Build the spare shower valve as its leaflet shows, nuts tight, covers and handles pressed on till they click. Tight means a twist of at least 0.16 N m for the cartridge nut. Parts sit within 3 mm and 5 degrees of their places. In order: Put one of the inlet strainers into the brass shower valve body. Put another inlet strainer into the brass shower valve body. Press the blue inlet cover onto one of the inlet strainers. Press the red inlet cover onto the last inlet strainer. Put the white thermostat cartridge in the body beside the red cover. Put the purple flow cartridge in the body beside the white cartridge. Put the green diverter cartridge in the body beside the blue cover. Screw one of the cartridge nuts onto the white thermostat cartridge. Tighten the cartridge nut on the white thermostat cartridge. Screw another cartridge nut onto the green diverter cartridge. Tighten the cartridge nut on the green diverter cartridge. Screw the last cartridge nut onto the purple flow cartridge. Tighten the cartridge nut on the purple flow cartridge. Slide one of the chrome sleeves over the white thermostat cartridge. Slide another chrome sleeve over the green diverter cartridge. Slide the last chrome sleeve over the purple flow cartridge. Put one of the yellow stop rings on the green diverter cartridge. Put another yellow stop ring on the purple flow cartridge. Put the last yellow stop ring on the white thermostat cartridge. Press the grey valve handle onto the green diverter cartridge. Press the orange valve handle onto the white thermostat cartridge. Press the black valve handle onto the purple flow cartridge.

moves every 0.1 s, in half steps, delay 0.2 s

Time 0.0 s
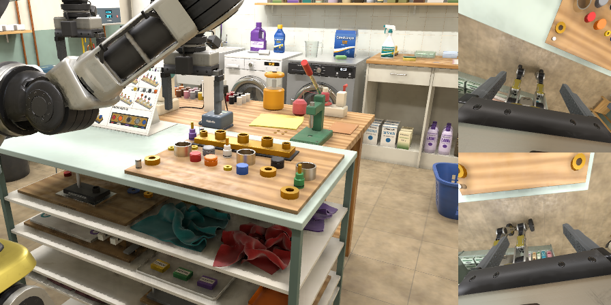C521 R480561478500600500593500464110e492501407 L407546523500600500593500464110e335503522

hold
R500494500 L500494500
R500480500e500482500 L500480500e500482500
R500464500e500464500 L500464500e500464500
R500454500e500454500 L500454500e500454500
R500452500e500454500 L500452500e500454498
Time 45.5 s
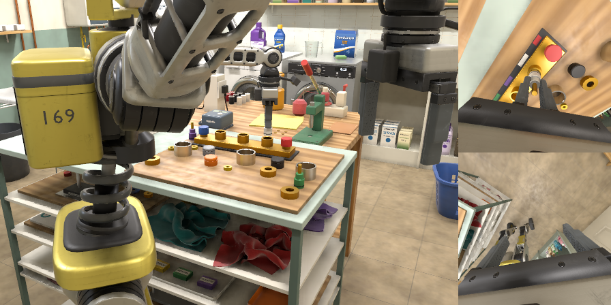C521 R553548378500600500532500405110e506488323 L532598572500600500496500400020e462538553

L498506500
L498510498
L500514498
L500516500
L500520500
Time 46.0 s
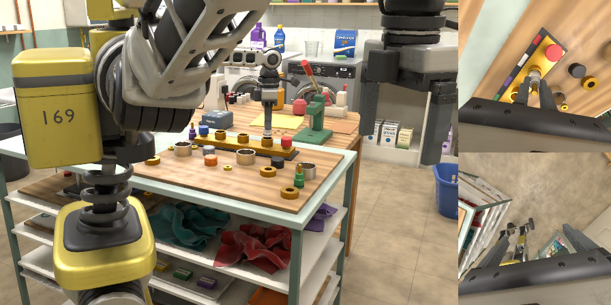C521 R553548378500600500532500405110e506488323 L531600572500600500496500400020e462538553

L500522500
L500524500
L500522500
L500516500
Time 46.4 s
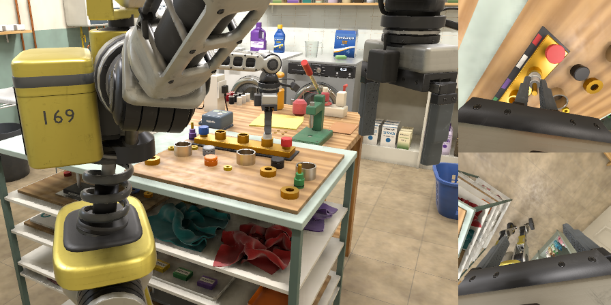C521 R553548378500600500532500405110e506488323 L531604572500600500496500400020e462540553

L500508500
L500504500
hold
hold
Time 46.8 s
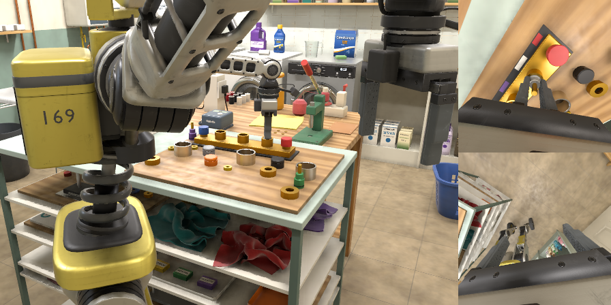C521 R553548378500600500532500405110e506488323 L531607572500600500496500400020e463541552

L500502500498500500519
hold
hold
hold
L500488500
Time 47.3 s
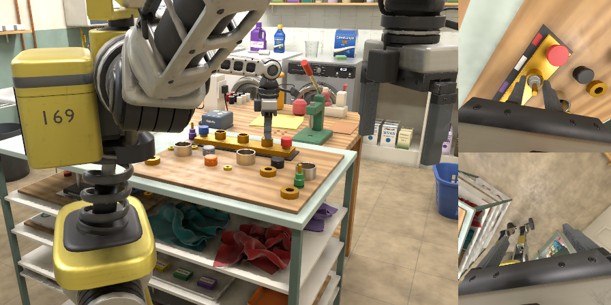C521 R552548378500600500532500405110e506488323 L531607572500600499496499400034e463542552

L500468500e498478504
L488448506502502500500e484476508
L470438518502504500500e470476512
L446450532500508500500e450480514
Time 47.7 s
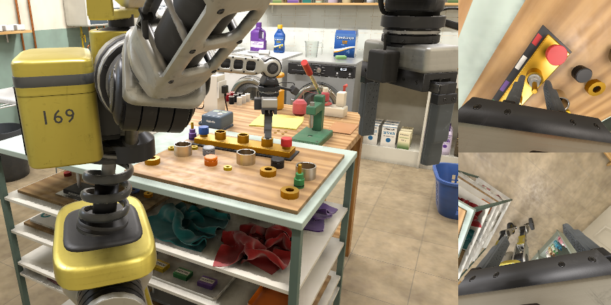C521 R553548378500600500532500405110e506488323 L531606572500600499496499400039e463540553

L424470544498510500500e434482514
L410488553500512500500
L406496555500514500500
L404498555500514500500
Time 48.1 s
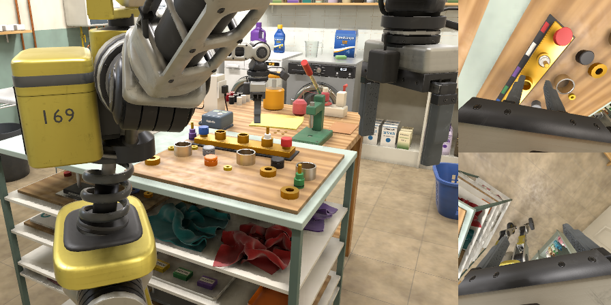C521 R553548378500600500532500405110e506488323 L521594579500600500491500400039e452535556

L404500555500514500500
L406502553500514500500
L406506553500514502500
L406508555500514502500
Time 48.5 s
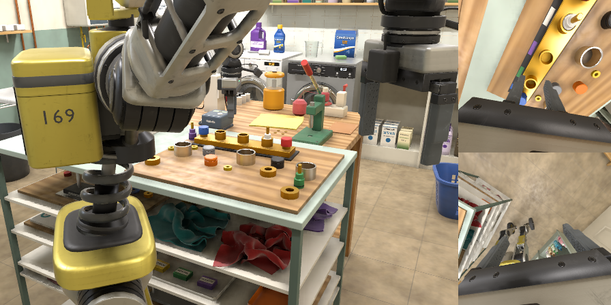C521 R553548378500600500532500405110e506488323 L500594590501600500481500402039e437533557

L408512555500512500500
L416516548500510500500
L428518540500510500500
L446520530500508500500
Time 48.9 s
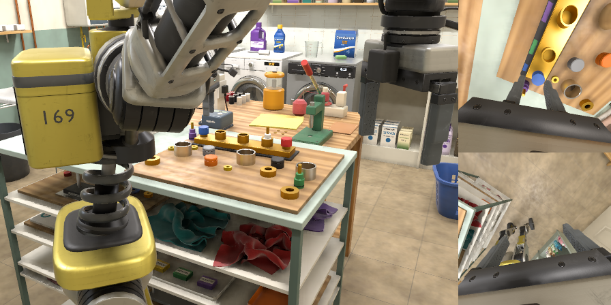C521 R553548378500600500532500405110e506488323 L481596602500600500471500404039e426532555

L466522520500504500500
L482518510
L494510504
hold
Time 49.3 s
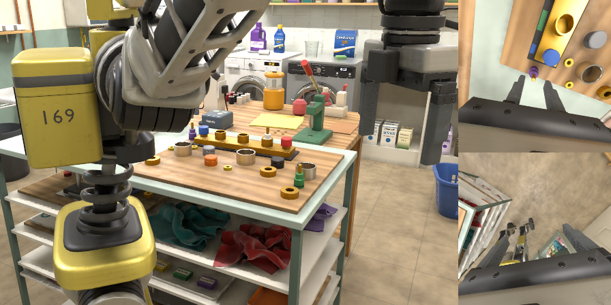C521 R552548378500600500532500405110e506488323 L469599609500600499466500406039e423531555

hold
L500516500500508500500
L502534500500512500500
L502546500
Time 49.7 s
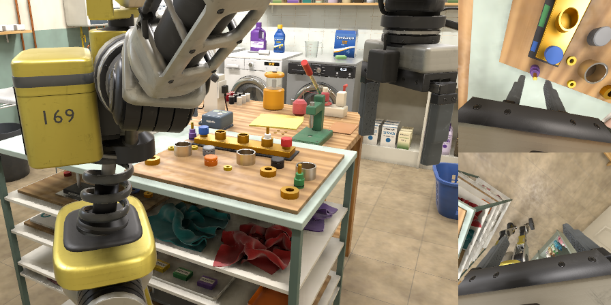C521 R553548378500600500532500405110e506488323 L468601609500600500466500406039e423532555

L500548498
L498540500
L500530500502502500500
L500516500
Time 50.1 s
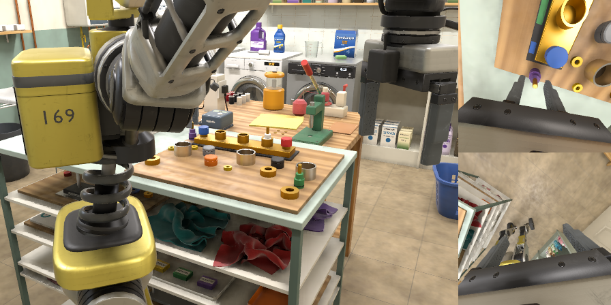C521 R553548378500600500532500405110e506488323 L468610609500600499461499408039e426534555

L500504500500500500500
hold
hold
L500500500500500500461
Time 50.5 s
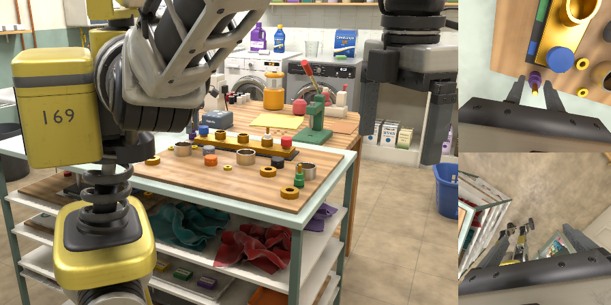C521 R553548378500600500532500405110e506488323 L468614609500600500460500408039e427535555

hold
hold
hold
L500496500
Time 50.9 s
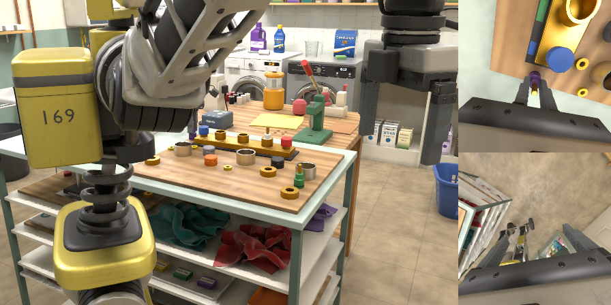C521 R553548378500600500532500405110e506488323 L468614609500600500460500408020e427535555

L500480500
L502456500
L506430496
L516414490
L536414478
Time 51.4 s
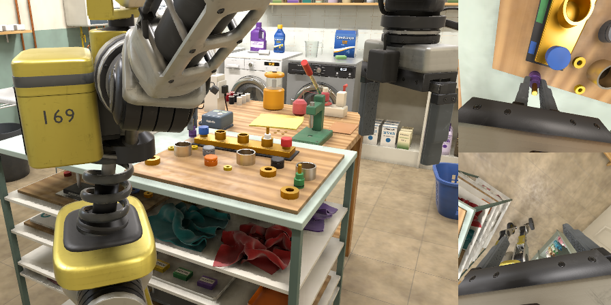C521 R553548378500600500532500405110e506488323 L468611609500600500461500408020e425533555

L558428466
L576452454
L586474448
L590494445
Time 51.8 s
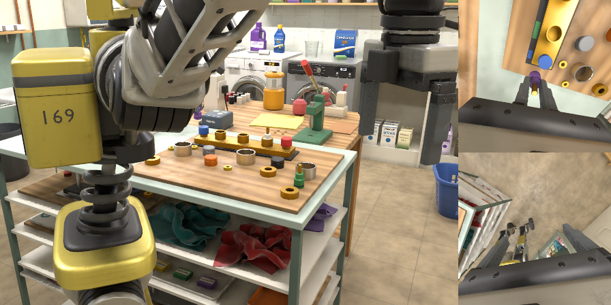C521 R552548378500600500532500405110e506488323 L475592605500600500461500408020e423531555

L590506445e548506508
L588518446e552506508
L584526448e552508504
L572528456
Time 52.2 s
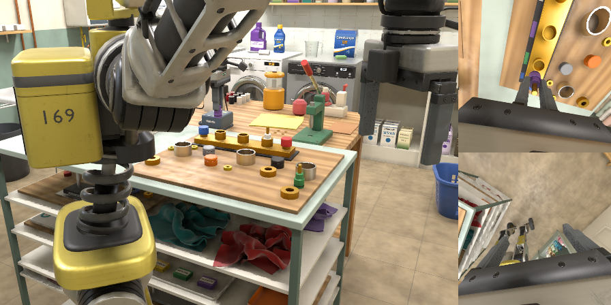C521 R553548378500600500532500405110e506488323 L493589593500600500461500408020e432532556

L558528464
L538528476
L524524486
L510514494
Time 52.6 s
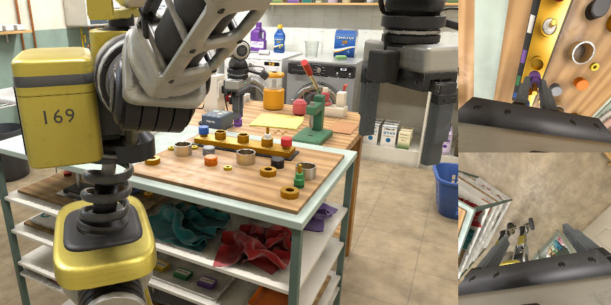C521 R553548378500600500532500405110e506488323 L509595584500600500460500408020e442535557

hold
hold
hold
L500504500
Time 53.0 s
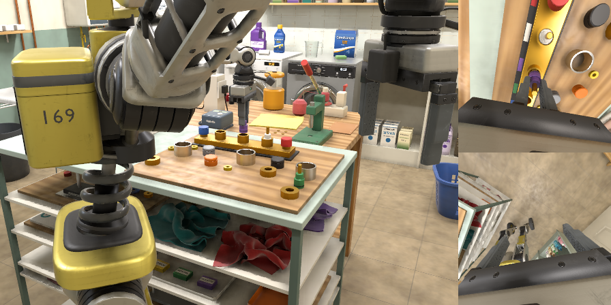C521 R553548378500600500532500405110e506488323 L512599582500600500460500408020e445536556

L500508500
L500514500
L500516500
L500520500
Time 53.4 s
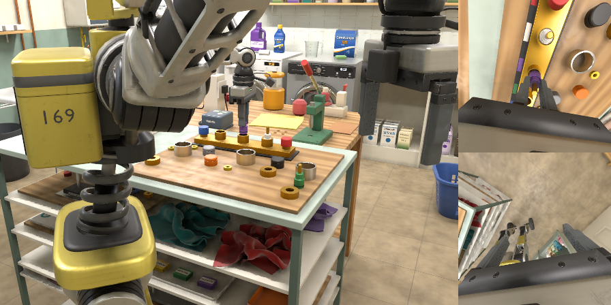C521 R553548378500600500532500405110e506488323 L512600582500600500460500408020e445536556

L500522500
L500524500
L500522500
L500516500
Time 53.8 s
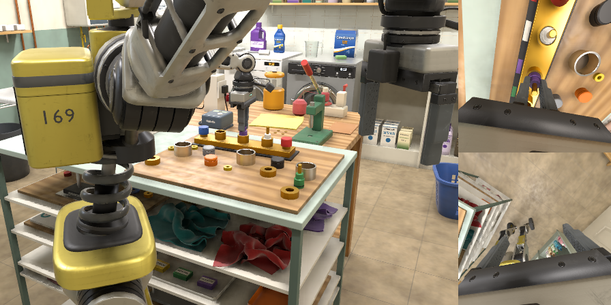C521 R553548378500600500532500405110e506488323 L512604582500600500461500408020e446537556

L500510500
hold
hold
hold
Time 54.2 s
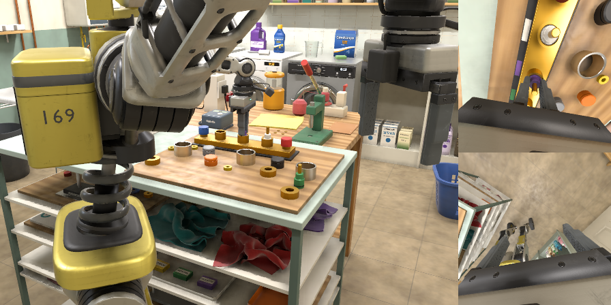C521 R552548378500600500532500405110e506488323 L512607582500600500461500408020e446538556

L500502500500500500519
hold
hold
hold
L500488500
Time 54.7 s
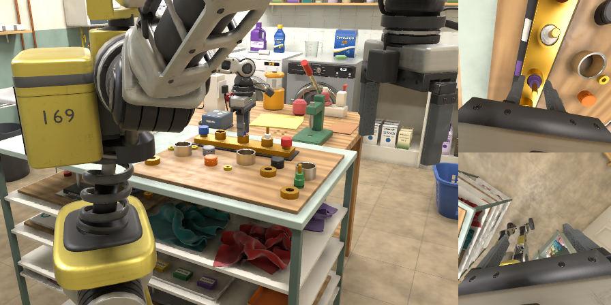C521 R553548378500600500532500405110e506488323 L512607582500600500460500408039e446538556

L500468500
L504450490
L514440472
L524448448
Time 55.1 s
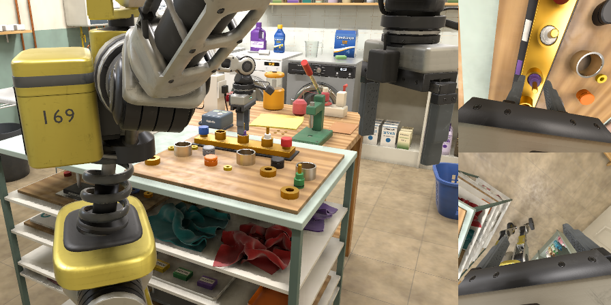C521 R553548378500600500532500405110e506488323 L512605582500600500461500408039e446538556

L536470422
L543488406e524498498
L545494402e536494498
L545496404e538498496
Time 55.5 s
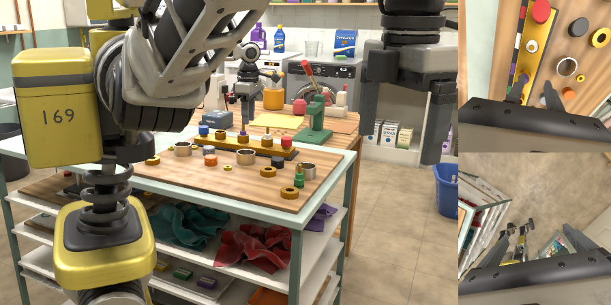C521 R552548378500600500532500405110e506488323 L517594571500600500461500408039e446536556

L543498404
L543500402
L545504402
L545506404
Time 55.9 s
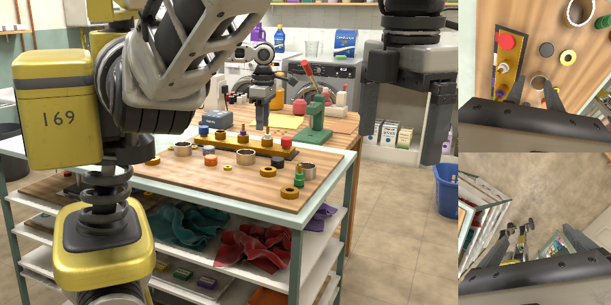C521 R552548378500600500532500405110e506488323 L526593550500600500461500408039e454536555

L545506404
L543508404
L543512406
L540516414
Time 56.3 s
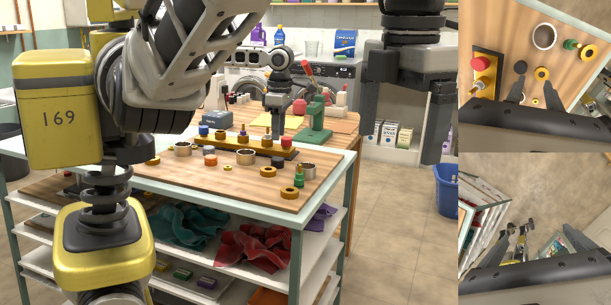C521 R553548378500600500532500405110e506488323 L536594529500600500461500408039e467538551

L534518428e554506468
L524518446
L516520466
L508518480
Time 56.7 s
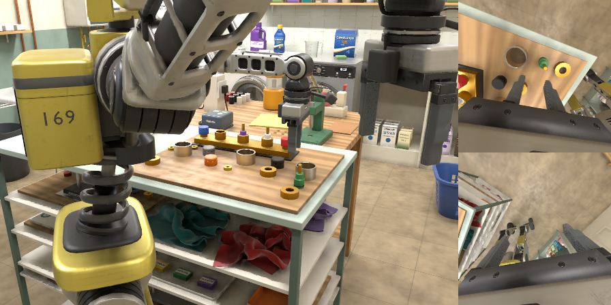C521 R553548378500600500532500405110e506488323 L544598511500600500461500408039e480541544

L504508492
hold
hold
L500516502
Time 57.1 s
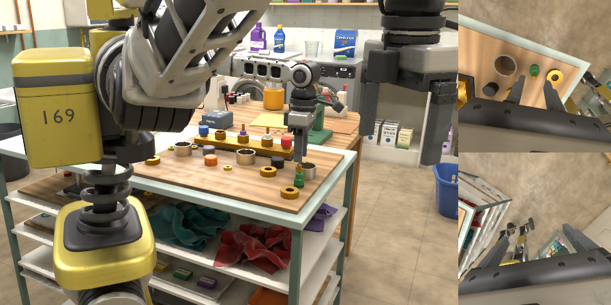C521 R553548378500600500532500405110e506488323 L546601506500600500460500408039e484542542

L502534500
L500548500
L500548500
L500542500
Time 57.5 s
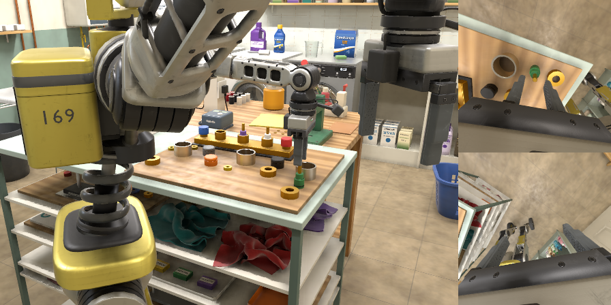C521 R552548378500600500532500405110e506488323 L546604506500600500461500408039e484544541

L502530500
L500516498
hold
hold
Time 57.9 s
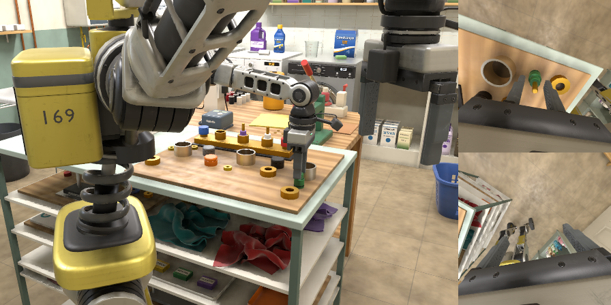C521 R552548378500600500532500405110e506488323 L546612506500600500461500408039e484548540

hold
L500500502500500500461
hold
hold
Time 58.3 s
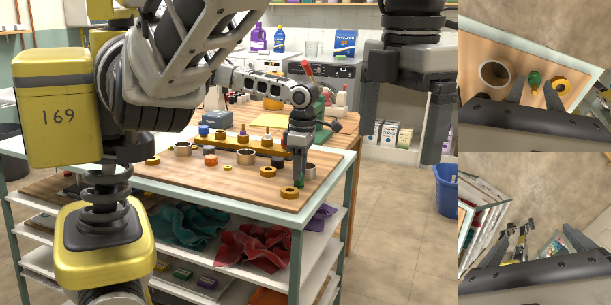C521 R553548378500600500532500405110e506488323 L546614506500600500460500408039e484548540

hold
L498490502
L498470504
L492446514
L480430532
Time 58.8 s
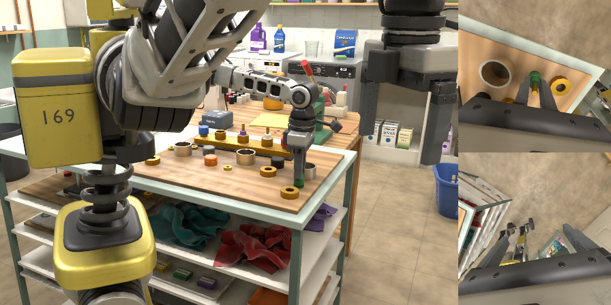C521 R553548378500600500532500405110e506488323 L546613506500600500460500408020e484548540

L466426552
L456434566e444462538
L452446576e438464536
L448456582
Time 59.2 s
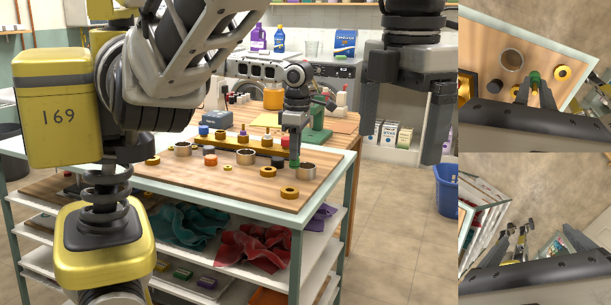C521 R553548378500600500532500405110e506488323 L542600513500600500461500408020e478542546

L446464584
L444470586
L444476588
L444480588
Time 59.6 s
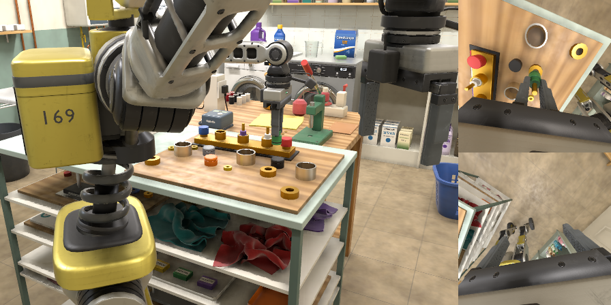C521 R553548378500600500532500405110e506488323 L532590530500600500460500408020e463536553

L445486590
L445490590
L443494590
L443498590
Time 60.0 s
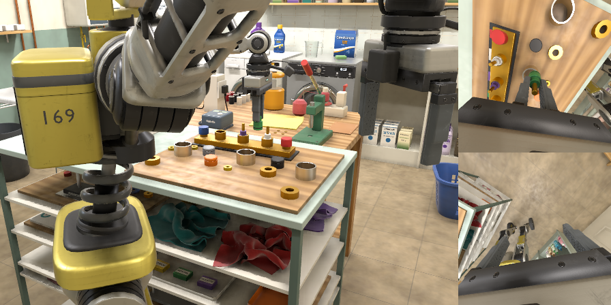C521 R553548378500600500532500405110e506488323 L520585549500600500460500408020e448534556

L445504590
L445510590
L444518588
L446526584
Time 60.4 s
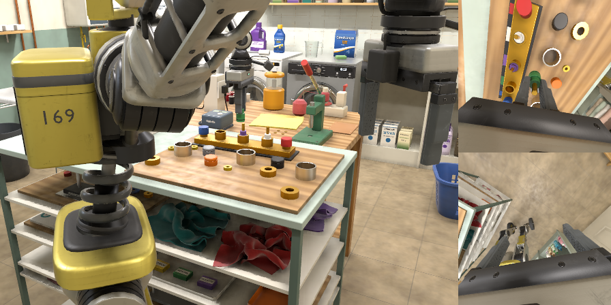C521 R552548378500600500532500405110e506488323 L508585568500600500460500408020e437532557

L454536572
L464542556
L476542538
L488538520
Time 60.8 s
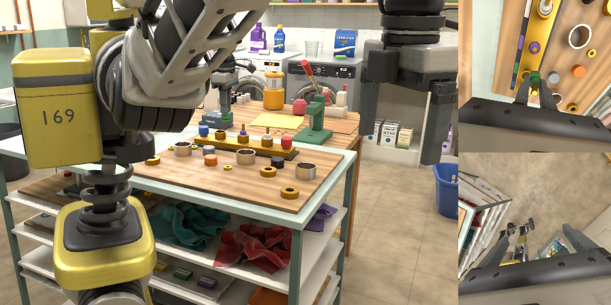C521 R552548378500600500532500405110e506488323 L497590586500600499460499408020e431533556

L496526508
L498512502
hold
hold
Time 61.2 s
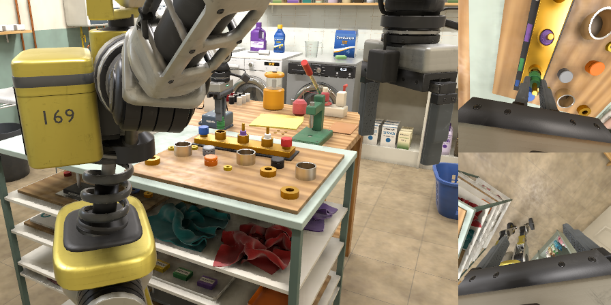C521 R553548378500600500532500405110e506488323 L493598592500600500460500408020e431534556

hold
L500504498
L500508498
L498512498
L500516500
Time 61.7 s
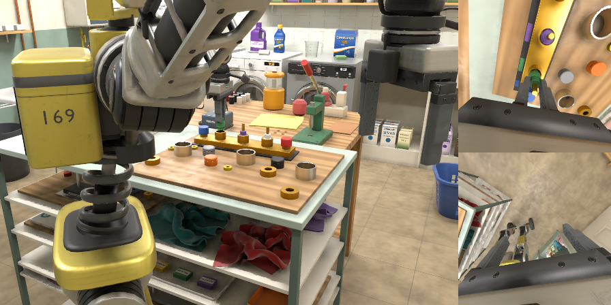C521 R553548378500600500532500405110e506488323 L493599592500600500460500408020e431534556

L500520500
L500522500
L500524500
L500522500
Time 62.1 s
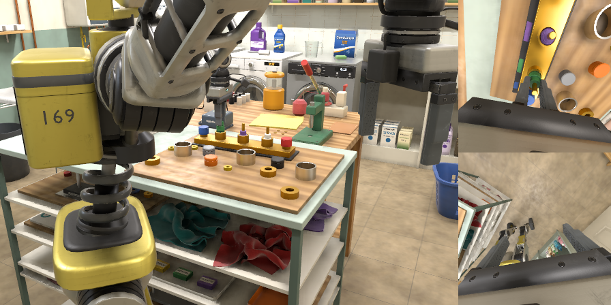C521 R552548378500600500532500405110e506488323 L493602591500600500461500408020e432534556

L500516500e504496502
L502510500
hold
hold
